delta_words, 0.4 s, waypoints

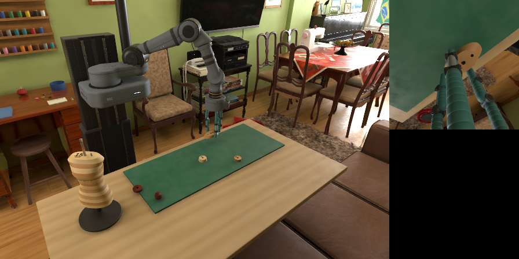R 99 658 1145, 0 100 0, -79 0 -61, 52. Base. Camera 1526, 0 49 87, 100 1 0

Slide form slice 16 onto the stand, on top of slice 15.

R left 33 up 40 near 79 cw 27 close 9
